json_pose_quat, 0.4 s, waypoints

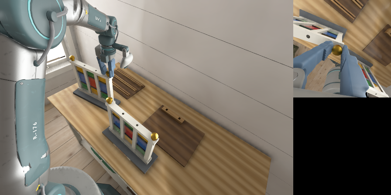R 553 248 1018, 0 0 -100, 20 -98 0, 27. Base. Camera 141 -202 1500, 60 32 -73, 56 -82 11
{"arm": {"position": [0.553, 0.248, 1.018], "rotation": [0.001, -0.995, -0.102, -0.002], "gripper": 0.027}, "base": [0.000, 0.000, 0.000]}

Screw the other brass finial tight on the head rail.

{"arm": {"position": [0.551, 0.249, 1.018], "rotation": [0.004, -1.000, -0.029, -0.006], "gripper": 0.000}}
